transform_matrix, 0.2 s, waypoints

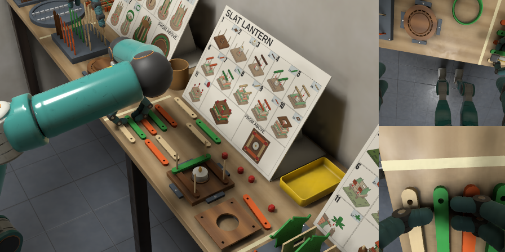R 493 -73 5, 1 -1 -100, 99 -12 1, 18, tips 0 -18 128, 12 17 130, -12 17 130. L 509 129 263, 0 0 -100, 0 -100 0, 126, tips 0 75 145, 12 -74 147, -12 -74 147. Base. Camera -110 -1078 953, 49 60 -64, 77 -63 0
right matrix: 0.117 0.993 0.005 0.493 0.993 -0.117 -0.008 -0.073 -0.008 0.006 -1.000 0.005; gripper: 0.018; thumb: 0.000 -0.018 0.128; index: 0.012 0.017 0.130; middle: -0.012 0.017 0.130
left matrix: 1.000 0.001 0.001 0.509 0.001 -1.000 0.000 0.129 0.001 0.000 -1.000 0.263; gripper: 0.126; thumb: 0.000 0.075 0.145; index: 0.012 -0.074 0.147; middle: -0.012 -0.074 0.147
base: 0.000 0.000 0.000

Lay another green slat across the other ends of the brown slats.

right matrix: 0.116 0.993 0.004 0.493 0.993 -0.116 -0.009 -0.073 -0.008 0.005 -1.000 0.002; gripper: 0.014; thumb: 0.000 -0.015 0.129; index: 0.012 0.013 0.130; middle: -0.012 0.014 0.130
left matrix: 1.000 0.001 0.000 0.509 0.001 -1.000 0.000 0.130 0.000 0.000 -1.000 0.263
